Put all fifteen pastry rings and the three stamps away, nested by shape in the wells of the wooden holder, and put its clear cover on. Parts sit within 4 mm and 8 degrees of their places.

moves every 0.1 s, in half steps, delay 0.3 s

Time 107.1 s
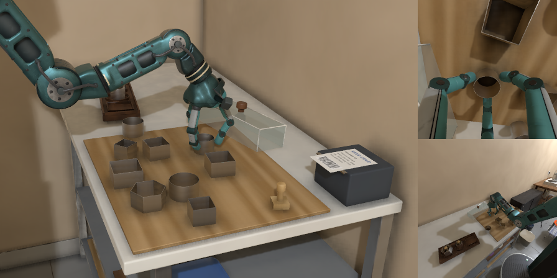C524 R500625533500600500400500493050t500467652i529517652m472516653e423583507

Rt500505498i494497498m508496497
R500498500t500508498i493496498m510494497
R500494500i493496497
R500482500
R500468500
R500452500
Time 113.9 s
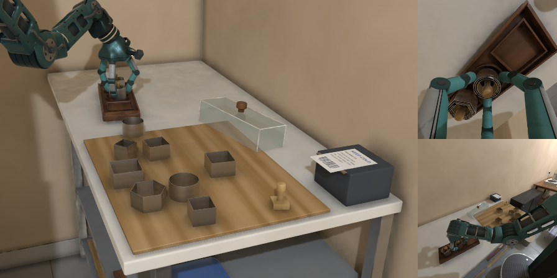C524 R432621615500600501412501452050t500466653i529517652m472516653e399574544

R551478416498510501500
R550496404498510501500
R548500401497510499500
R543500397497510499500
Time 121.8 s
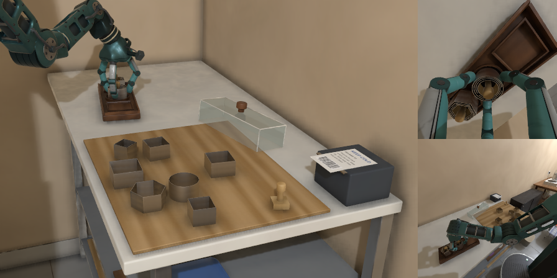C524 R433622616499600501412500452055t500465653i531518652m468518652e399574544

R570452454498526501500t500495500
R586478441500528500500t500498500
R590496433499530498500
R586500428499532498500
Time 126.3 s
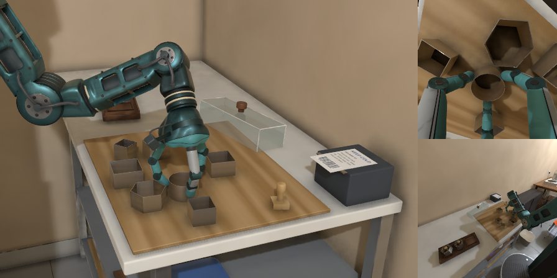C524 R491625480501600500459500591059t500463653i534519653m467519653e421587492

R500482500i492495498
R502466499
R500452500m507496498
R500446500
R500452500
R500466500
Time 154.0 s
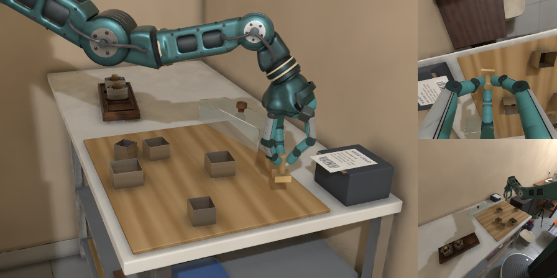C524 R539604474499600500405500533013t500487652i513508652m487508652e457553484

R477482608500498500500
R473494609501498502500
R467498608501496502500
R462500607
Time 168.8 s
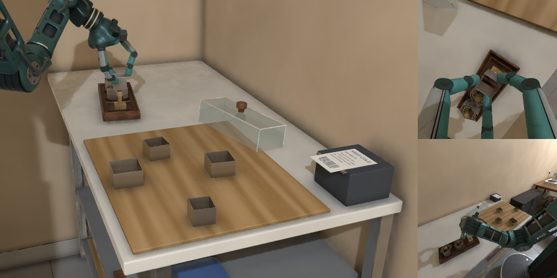C524 R438605596527596507407528474039t500475650i525515652m475514652e393584530

R501540497
R500536500
R500534500
R499532498
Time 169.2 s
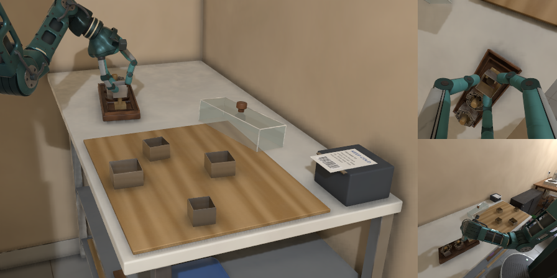C524 R438612596528596507408528475039t500475650i525515652m475514652e392586527

R500520500502500499500
R500508500
hold
hold
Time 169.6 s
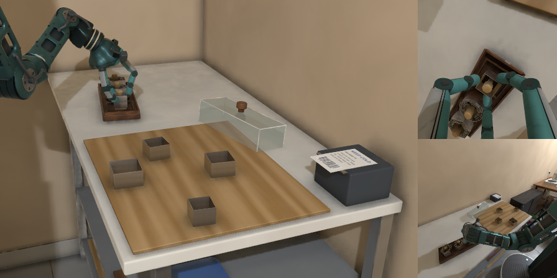C524 R438620595528596507408529475039t500475650i525515652m475514652e392587525

R500502500t500499500i495497498m505497498
Rt500493502i501500500m499500500
Rt500487502i507504501m493504501
Rt500487502i509505501m491505501
R500498500i509505501m491505501
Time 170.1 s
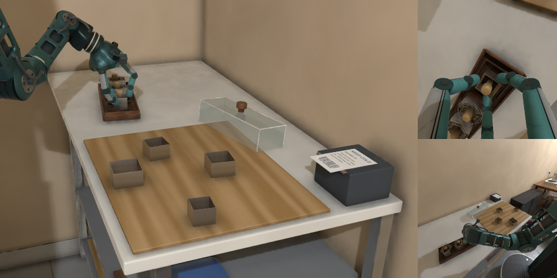C524 R438620595528596508408529475039t500475650i525515652m475515652e392587524

R500492500t500496500i505503500m495503500
R500472500i502501500
R504452499
R527442486498506501500
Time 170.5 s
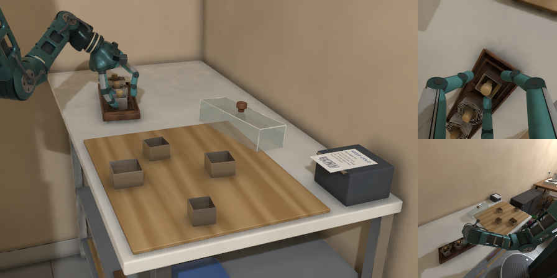C524 R438620595528596508408529475061t500461653i534519653m466519653e392587524

R554446472498512504500
R579466455498516504500
R592486443499518506500
R595498434499520506500
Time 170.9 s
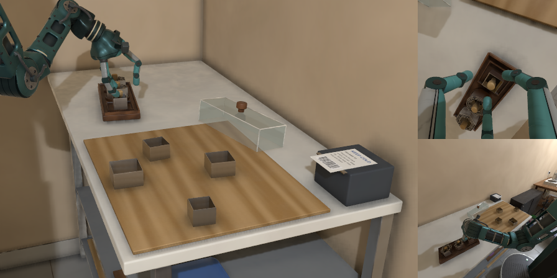C524 R442611594528596507407529477064t500460652i535520653m465520652e393586526

R591500432499522506500
R587500425499522506500
R585500422499520506500
R580498418499520506500
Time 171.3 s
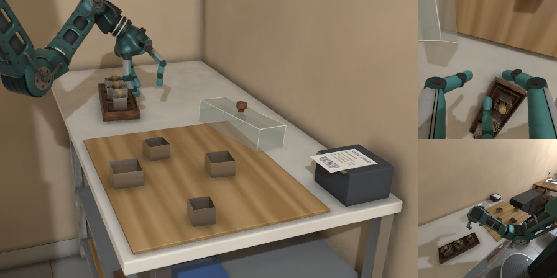C524 R460608582524597503404524490064t500460652i535520653m465520652e401585526

R576498413499520503500
R571500409499520503500
R567500407501520504500
R562498404499520506500
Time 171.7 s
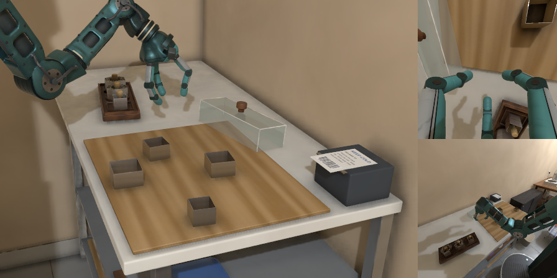C524 R477608565520598499402520504064t500460652i535520653m465520652e409585522

R555498401499520506500
R552500399501520504500
R546500395501520504500
R543500393501520504500
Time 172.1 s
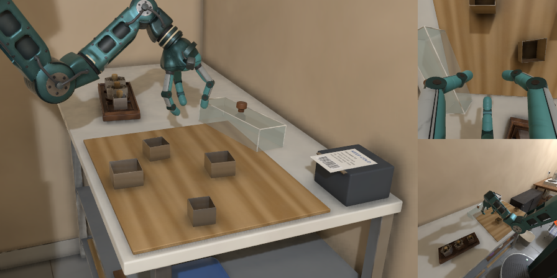C524 R491608545516599497403516518064t500460652i535520653m465520652e417584516

R537500392501520504500
R531498391502520506500
R525498388502520506500
R519500387502520503500
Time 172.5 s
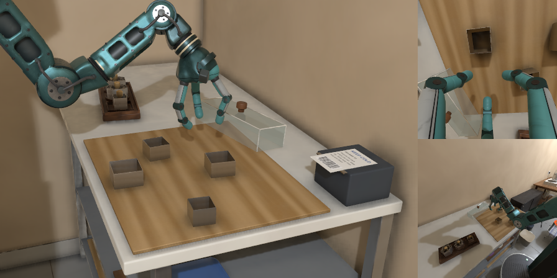C524 R500608523511599496406512532064t500460652i535520653m465520652e423584508

R514500386502520503500
R508500385501520504500
R504498386502520506500
R496500386502520503500
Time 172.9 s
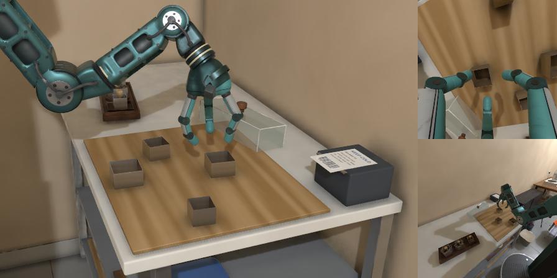C524 R505608500507600497411508545064t500460652i535520653m465520652e427583500

R492502386502520503500
R488516394501518504500
R486526405502516503500
R487534431502514503500
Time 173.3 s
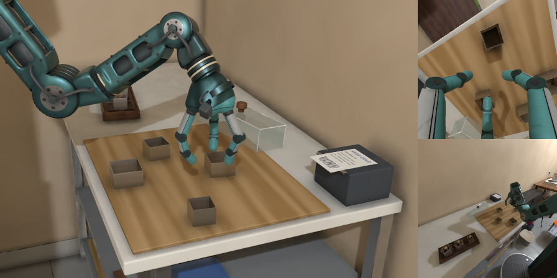C524 R505608476503600498419504558064t500460652i535520653m465520652e430582490

R490534458501510502500
R496524481
R497512492
hold
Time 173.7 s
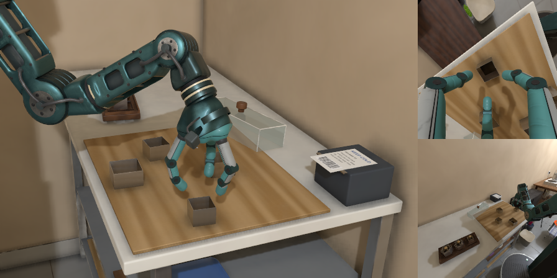C524 R502613459500600500425500566064t500460652i535520653m465520652e429582482

hold
hold
R498520501
R497538502498502501500
R497546502
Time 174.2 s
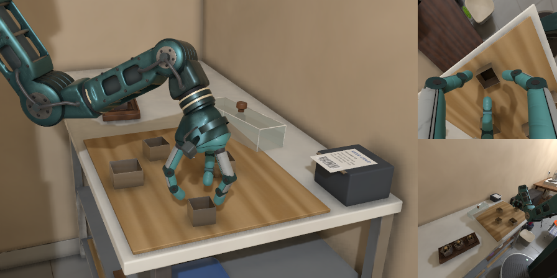C524 R501616457500600500426500567064t500460652i535520653m465520652e428582481

R498538501
R500524500
hold
hold
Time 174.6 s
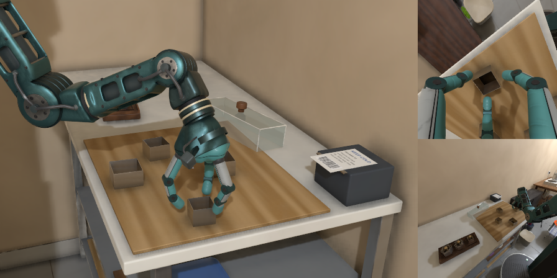C524 R501622457500600499427500568064t500460652i535520653m465520652e426583482

hold
Rt500506500i495497500m505497500
Rt500511500i490494500m510494500
Rt500505500i496498500m504498500
Rt500504499i494497499m506497499
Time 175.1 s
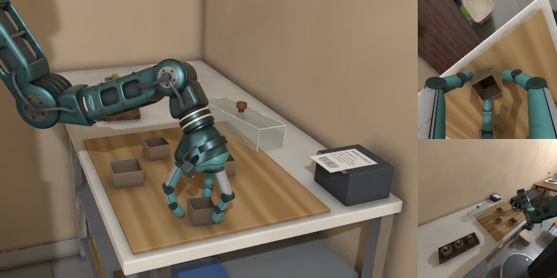C524 R501625457500600499427500568064t500460652i535520653m465520652e425584482

Rt500506498i493496497m508495497
hold
Rt500507498i494496498m509495497
Rt500507498
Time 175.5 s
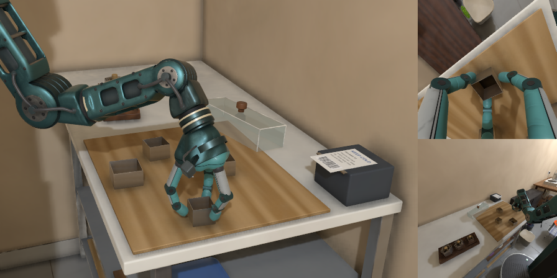C524 R501625457500600499427500568050t500467653i528516652m470517653e425584482

hold
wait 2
R500496500
R500488500
R500474500
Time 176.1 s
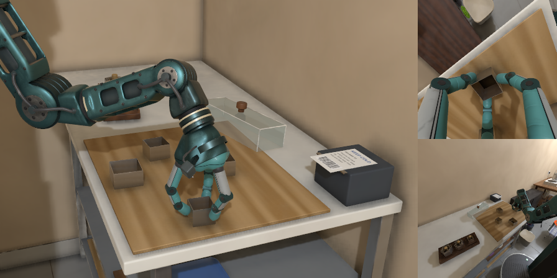C524 R501625457500600499427500568046t500468652i524514651m472516652e425584482

R500460500
R500448500
R500448500
R500458500501500502500
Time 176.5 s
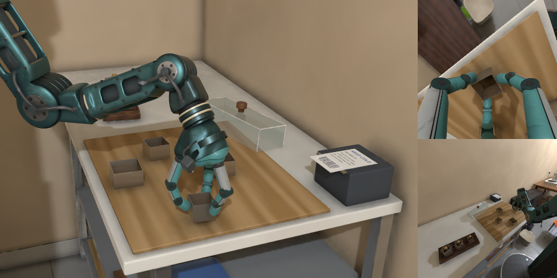C524 R501622457500600499427500568046t500468652i524514651m472516652e426584482

R500474500i496497499m508494498
R500488500i496497499m508494498
Ri496497499m508494498
Rm508494497
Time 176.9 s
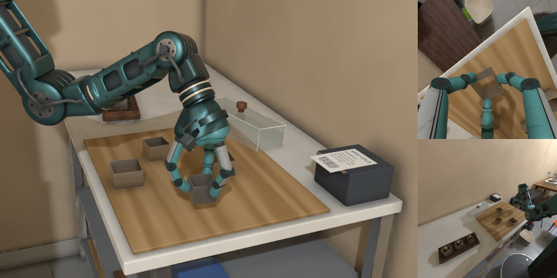C524 R501612457500600500427500568046t500468652i524514651m472516652e429582481

Rm508494497
R501492509500496500500m508494497
R507476527500492500500m507494497
R511466555500484500500i496497498m507493497
R515466585500476500500i496497498m507493497
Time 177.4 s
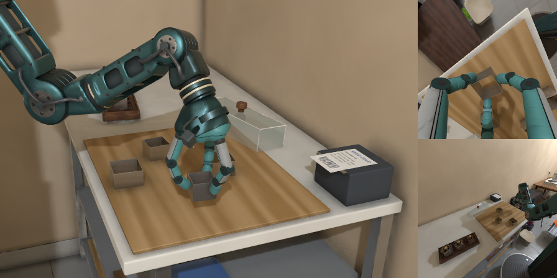C524 R501611457499600500427500568046t500468652i524514652m472516652e429581481

R514476605500472500500i496497498m507493497
R512488613500470500500m507493497
R506496615500468500500i496497499m507493497
R500498616502468499500i497497499m507493497
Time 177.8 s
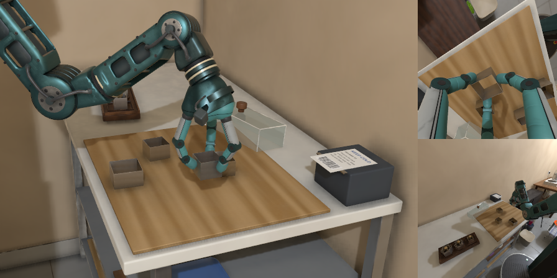C524 R504605470500600499418500558045t500468652i524514651m472516652e432580485

R495500615503470501500i497497499m507493497
R489500614501470502500i496497498m507493497
R484500613500468500500i496497498m507493497
R478500615502468499500i497497499m507493498
